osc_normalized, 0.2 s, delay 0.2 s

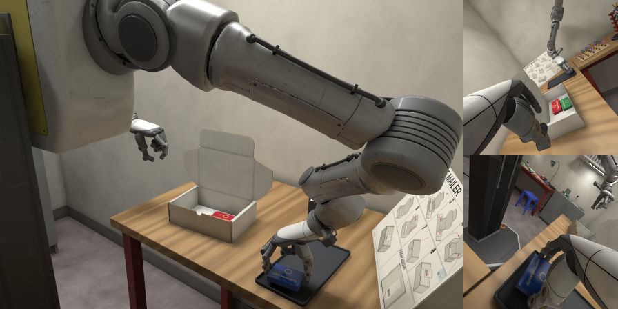R 356 -355 39, 0 0 -100, -8 100 0, 75, tips 11 5 134, 26 98 135, 7 97 135, -11 45 62. L 487 168 184, 7 -33 -94, -18 92 -34, 12, tips 16 -31 122, 18 -70 124, 7 -47 80, -11 -43 71. Base. Camera -362 -635 618, 80 49 -34, 52 -85 1

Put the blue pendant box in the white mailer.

[0.060, 0.088, 0.198, -0.004, -0.003, -0.137, -0.17, 0.000, 0.000, 0.000, 0.000, 0.000, 0.000, 0.000, 0.000, 0.000, 0.000, 0.007, -0.004, 0.000, 0.000, 0.000, 0.000, 0.000, 0.000, 0.77, 0.000, 0.000, 0.000, 0.000, 0.000, 0.000, 0.000, 0.000, 0.000, 0.000, 0.000, 0.000, 0.000, 0.000, 0.000]
